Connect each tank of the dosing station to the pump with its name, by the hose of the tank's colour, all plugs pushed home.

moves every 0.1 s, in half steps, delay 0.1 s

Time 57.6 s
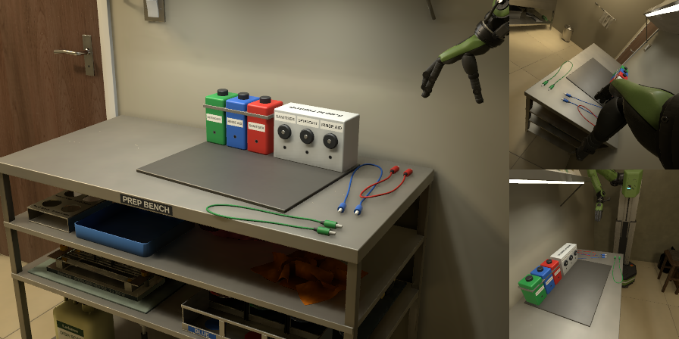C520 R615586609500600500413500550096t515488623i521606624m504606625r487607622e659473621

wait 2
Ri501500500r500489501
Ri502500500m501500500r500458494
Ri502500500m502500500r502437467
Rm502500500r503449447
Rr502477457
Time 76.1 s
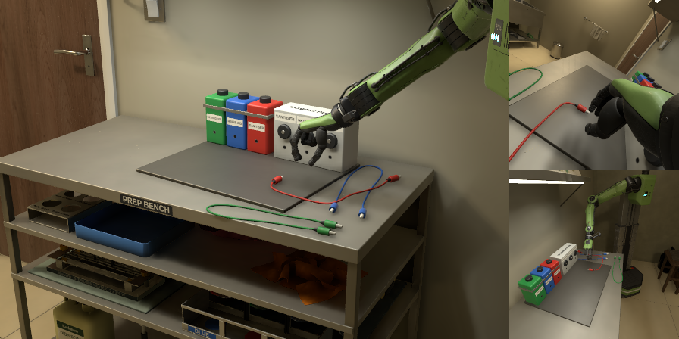C520 R540640654478598496413482546024t515527624i523566625m506566625r490540566e622549625

R616504486467470480500
R624504500473480481500
R624504524480492485500
R620502546490502486500
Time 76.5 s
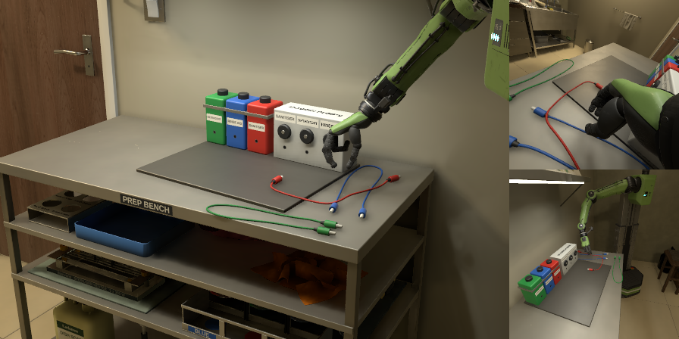C520 R564641650495595470404503527024t515527624i523566625m506566625r490540566e623540627

R611502563502510488500
R604504572510516489500
R601504577516518490500
R597504575520518489500
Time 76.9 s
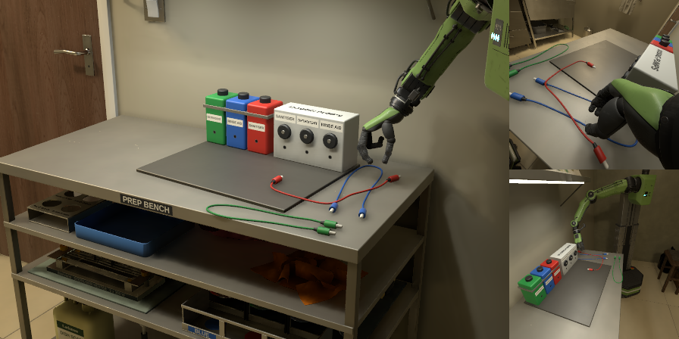C520 R588642662501595469406512533024t515527624i523566625m506566625r490540566e629541626

R588504567520518489500
R578504557520518491500
R562504544515514492500
R546502532513510496500
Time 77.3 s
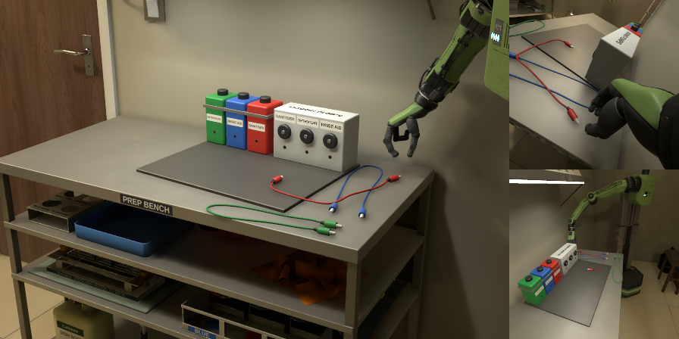C520 R608643677504598482412512546024t515527624i523566625m506566625r490540566e634545624

R524500516507506497500
R507500505
R500500500
hold
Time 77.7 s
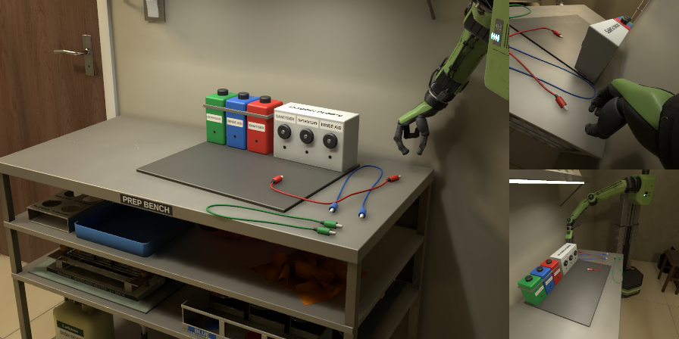C520 R614643681506599487415512551024t515527624i523566625m506566625r490540566e635546623

R498502500
R488506502503506494500
R477512504506514489500
R465516500510520485500
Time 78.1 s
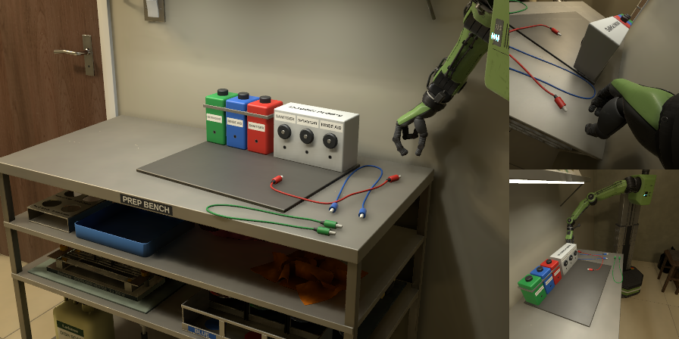C520 R612644682508599488417513554024t515527624i523566625m506566625r490540566e635546623

R461518494513522484500
R460518483517524484500
R462516474518526487500
R448512461521526495500
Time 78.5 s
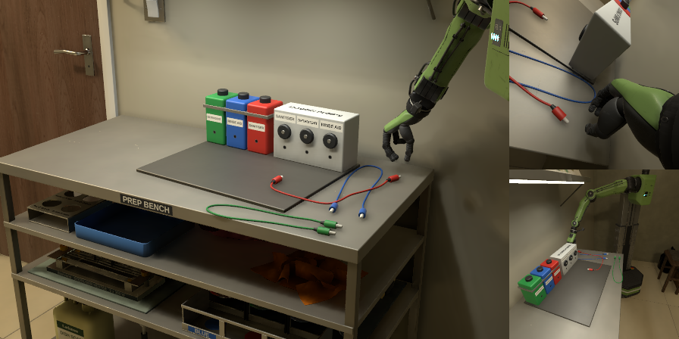C520 R606647681516599495427516567024t515527624i523566625m506566625r490540566e631539626

R435506451522524502500
R454502446522522502500
R488504447523520498500
R518518464515512496500
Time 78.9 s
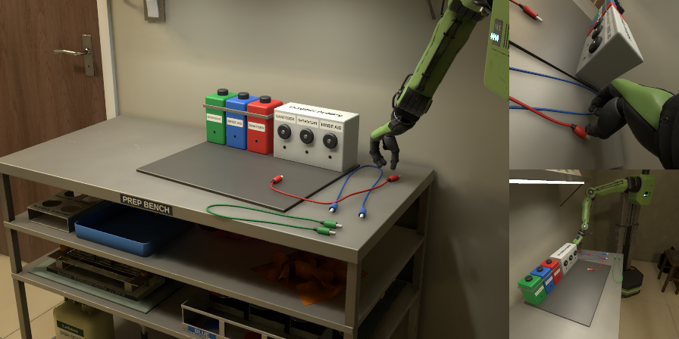C520 R595649670519598508442504582024t515527624i523566625m506566625r490540566e627535628

R529532484
R521538495498500502500
R503536494495498503500
R495520495
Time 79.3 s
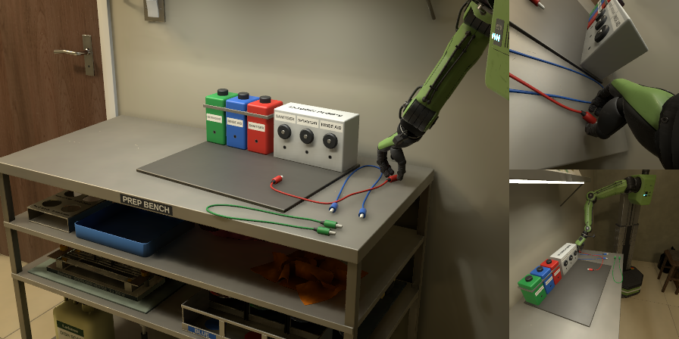C520 R599656667519597511445501584024t515527624i523566625m506566625r490540566e635543624

hold
R500504498498498500500i501502501
hold
Ri502503501
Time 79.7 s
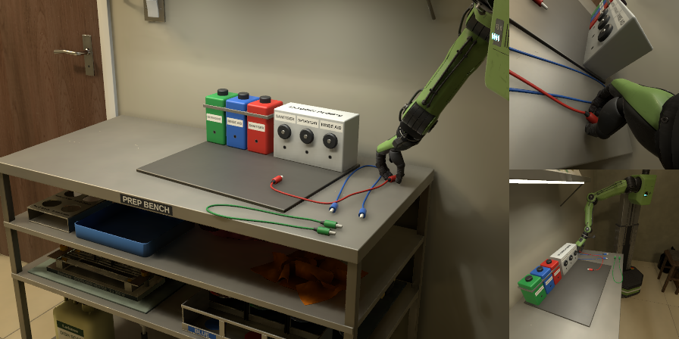C520 R598657666519598511444501583023t515527624i523564624m506566625r490540566e636546622

Ri502504502
Ri502505502
R501502496t500504500i501500501m500496500
Rt500505500i501497501m500495500
Ri500496500
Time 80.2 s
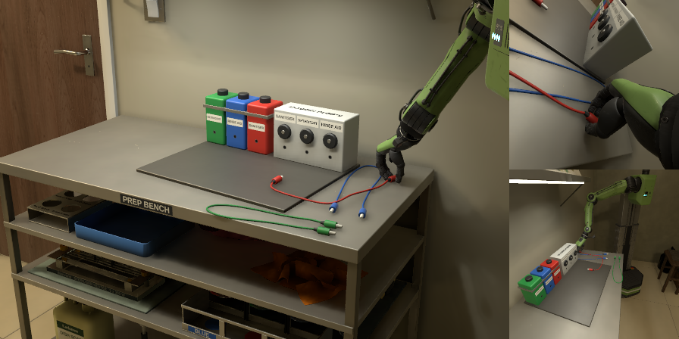C520 R598657666519598511444501583020t515529624i524563625m506564625r490540566e636546623

Rt500504500i500496500m500495500
Rt500502500i500495500m500495500
Rt500501500i501500500m499500500
Rt501512496i499495498m500496497r500500499
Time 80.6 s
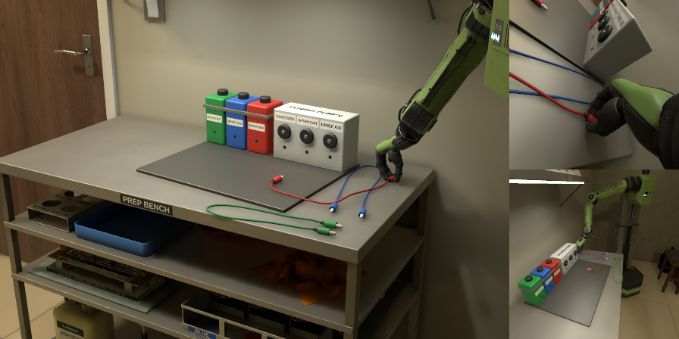C520 R598657666519598511444501583014t515531625i524560626m506560626r490540566e636546623

R505504497498500500500t503524491i498490496m499491495r500500497
Rt504531486i497485494m499486493
Rt503528488m499487494r500500497
Ri498484494m500487494r500500497
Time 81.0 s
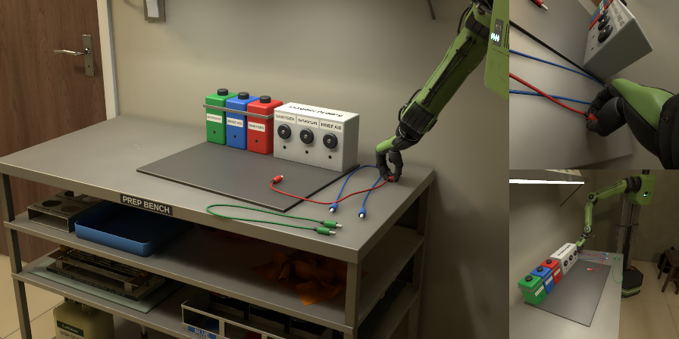C520 R598657666518598510444502583010t515535624i523560625m505559624r490540563e636546623

hold
Rr500500497
hold
R504498499t503528488r500501497
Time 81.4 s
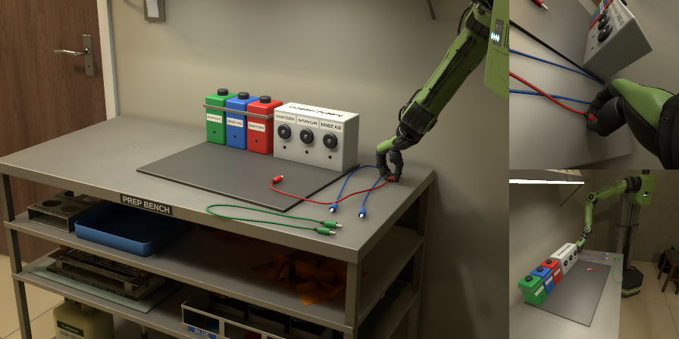C520 R598657666518598510444502583010t515534624i524560625m507559624r490540560e636546623

R506478499505504495500
R502458498511506492500t503525490i498487495m499489495r500501498
R465458488511496494500t502519493i498490497m499492497r500501498
R427470474509484497500t502521492i498489496m499491496r500501499
